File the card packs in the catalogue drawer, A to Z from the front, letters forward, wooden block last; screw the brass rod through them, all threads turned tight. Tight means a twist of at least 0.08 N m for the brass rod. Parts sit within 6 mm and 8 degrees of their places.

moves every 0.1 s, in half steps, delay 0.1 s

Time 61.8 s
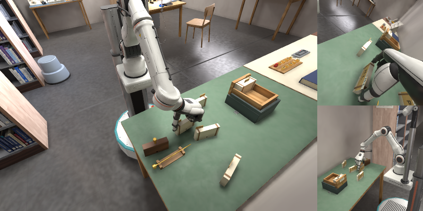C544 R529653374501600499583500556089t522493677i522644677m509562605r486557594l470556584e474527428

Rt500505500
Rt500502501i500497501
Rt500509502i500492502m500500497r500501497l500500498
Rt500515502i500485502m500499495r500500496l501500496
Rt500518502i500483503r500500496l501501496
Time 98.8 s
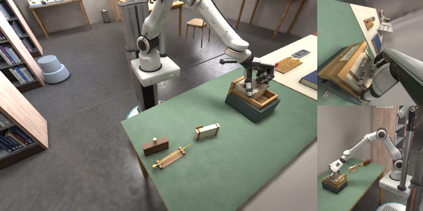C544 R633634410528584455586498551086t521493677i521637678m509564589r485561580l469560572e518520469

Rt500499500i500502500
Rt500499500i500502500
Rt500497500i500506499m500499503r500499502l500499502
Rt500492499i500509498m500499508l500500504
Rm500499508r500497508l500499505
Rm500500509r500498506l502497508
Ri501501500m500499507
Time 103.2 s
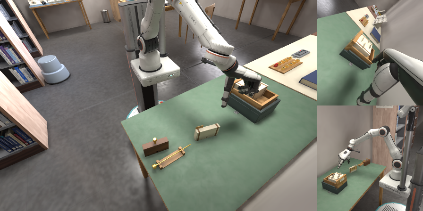C544 R589626382512597477593497538100t521484675i522649676m509562605r486557594l470555585e503518459

R422532446514508508500
R419534444514510508500
R420534442514508508500
R422530446513508509500
R433526454512506508500
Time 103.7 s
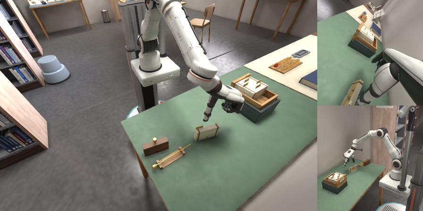C544 R567635367505599491595498530100t521484675i522649676m509562605r486557594l470555585e500525446

R449520466509506505500
R467514477504504504500
R481506488
R493502496500500503500
hold
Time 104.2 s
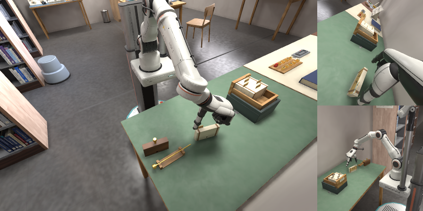C544 R557640360501600497596500527100t521484675i522649676m509562605r486557594l470555585e497531438

R499498501
hold
hold
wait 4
R494510503
R490524502
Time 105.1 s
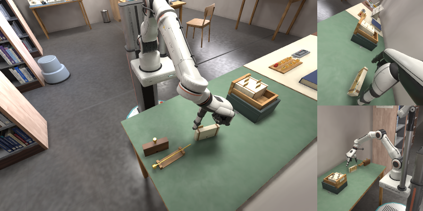C544 R557640360501600497596500527100t521484675i522649676m509562605r486557594l470555585e497531437

R487538502
R489542500
R493540502
R497532500t500508502i500497501
R499524501t500510502i499495502
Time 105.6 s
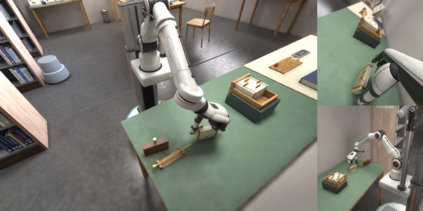C544 R555650360501600497596500527099t521485675i522649676m509562605r486557594l470555585e498534434

R499512501t500509501
R499502501t500505500i500496501
Rt500503500i500501500
R497500503i500498501
Rt500509502i500493502m500500497r500500497l500501497
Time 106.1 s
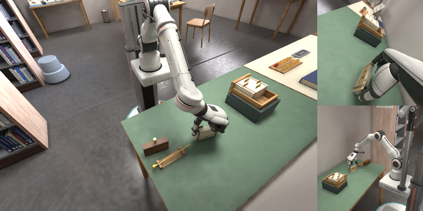C544 R555653360501600497596500527086t521495676i521643678m509562605r486557594l470555585e498536433

Rt500515502i500486503m500499495r500500496l501500496
Rt501516502i501485503r500500496l501501496
Rt501517501i501484503m500500495r500500496l501501496
Rm500500495r500500496l501501496
Ri500486503m500500496r500501496
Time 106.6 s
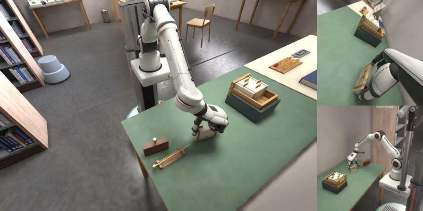C544 R554653360500600497596500527082t521497677i522639679m509561597r486557587l470557579e498536433

Rt501517502m500500496r500501496l500501497
R499496501m500500496r500501496l500501497
R499482501m500500496r500501496l500501497
R500462500m500501497r499501497l500501497
R501440501
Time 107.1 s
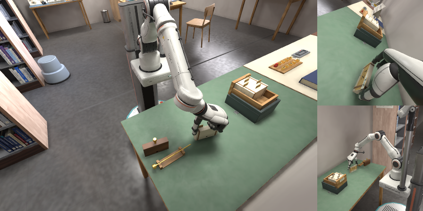C544 R554651360501600497596500527082t522497677i521640679m509561592r486559582l470558574e498535434

R504428504m500502498r499502498l500501498
R522424512500498500500
R542432523
R564444534501494501500
R578454542501492501500
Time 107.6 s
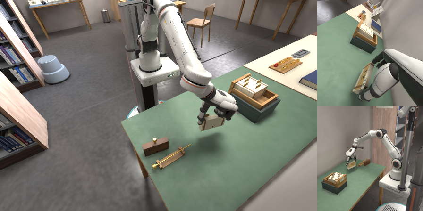C544 R561633364501600496596500528083t522497677i521640679m509564589r485560580l469559572e498529440

R585460546501492499500
R587458545501492499500
R587456545501492499500
R588458546501492499500
R587458548500492500500
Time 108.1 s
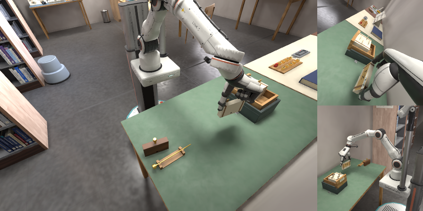C544 R585622376500600497593501536083t522497677i521640679m509564589r485560580l469559572e506527446

R585460546500492500500
R585458546500492497500
R584460545500492497500
R587458545501492499500
R588458546501492499500
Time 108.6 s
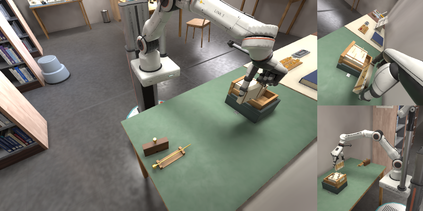C544 R609611388500600497590502543083t522497677i521640679m509564589r485560580l469559572e516529450

R587458545501492499500
R585460546501492499500
R581468545500492497500
R574478541500492497500
R548508525
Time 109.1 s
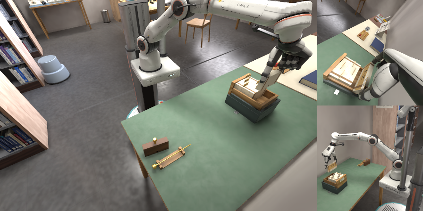C544 R633602400500600497587502550083t522497677i521640679m509564589r485560580l469559572e529538450

R520536511
R501536501501500499500
R496518502
R496506502
hold
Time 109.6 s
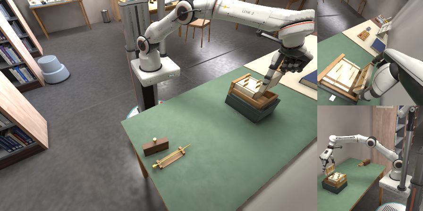C544 R638609403500600498586501551083t522498677i521640679m509564589r485560580l469559572e534543449

hold
R493504499501500496500
R490514496504500493500
R487526496508500491500
R486534498510498490500
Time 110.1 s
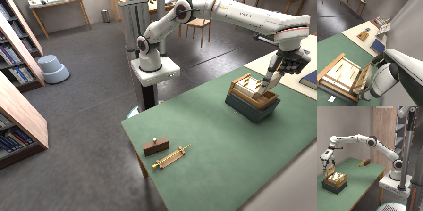C544 R637611402503600500586497551083t522497677i521640679m509564589r485560580l469559572e532542449

R489536498508498491500
R491530497504500496500
R494526500
R494526500
R491516497
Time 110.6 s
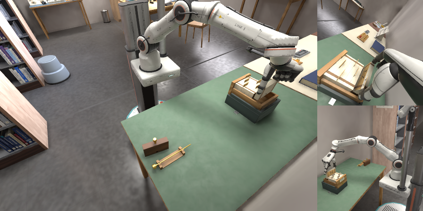C544 R636621402508600505585491551083t522497677i521640679m509564589r485560580l469559572e531543447

R487508496
R493508499
R497516503497500503500
R500524508496500507500
R502526513495500509500
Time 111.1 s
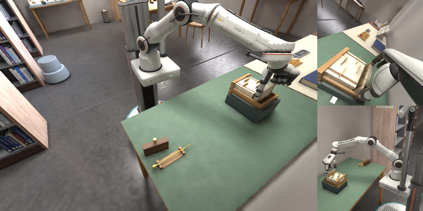C544 R635626401507600504585492551083t522498677i521641678m509564589r485560580l469559572e531543447

R502524515492500509500
R501520514493500507500
R500516511494500503500
R497514506496500502500
R497506503
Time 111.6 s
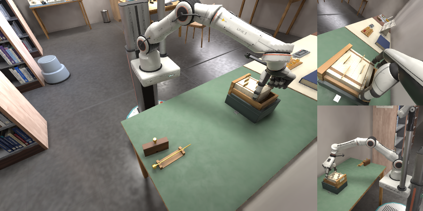C544 R636633404500600499586500552083t522498677i521641679m509564589r485560580l469559572e534544449

R497502503
R497502503499500499500
hold
hold
Rt500512501i500489502
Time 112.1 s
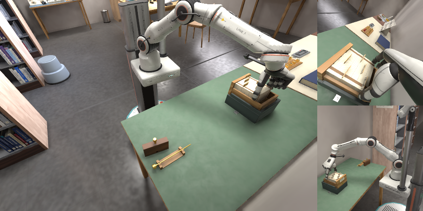C544 R636633404501600498586500551083t522498677i521641679m509564589r485560580l469559572e533543449

Rt500504501i500496501
Rt500499500i500501500
Ri500502499
Rt500499500i500501499
Ri500502500
Rt500494500i500505499m500499502r500499502l500499502
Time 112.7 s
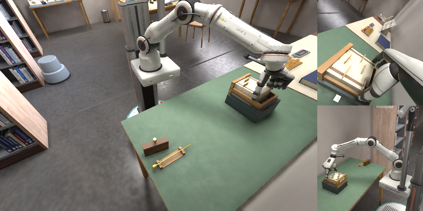C544 R636634404500600498586501552087t521495677i521642678m509564589r485560580l469559572e534543449

Rt500489498m500499508r501496504
Ri501503499m500499508r500498508l500499506
Rt500496499m500500509r500499506l502496506
Rm500500508r500500504l501498507
Rm500500506r500500503l501499506
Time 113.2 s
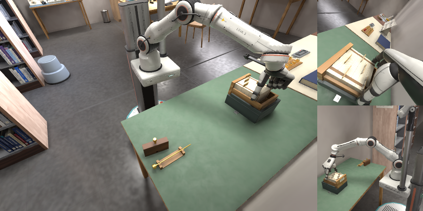C544 R636634404500600498586501552099t521484675i522645677m509562600r486557588l469556579e534543449

Ri499505498m500500504r500500503
Rr500500503
R497498500i500506498r500500503l501500501
Ri500506498r500500503
Ri500504499
